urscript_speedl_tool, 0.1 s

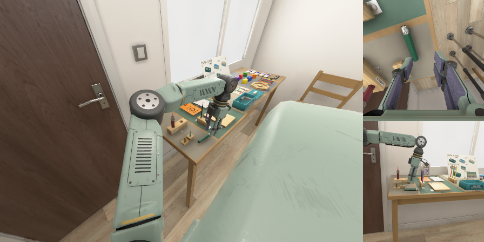R 153 456 482, -16 98 -14, 47 -5 -88, 42. Base. Camera 552, 0 63 77, 100 0 0

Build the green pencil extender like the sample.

speedl(in_tool([0.130, -0.117, 0.088, 0.06, -0.12, -0.73]), a=5)
rq_move(165)
set_base([0.000, 0.000, 0.00])
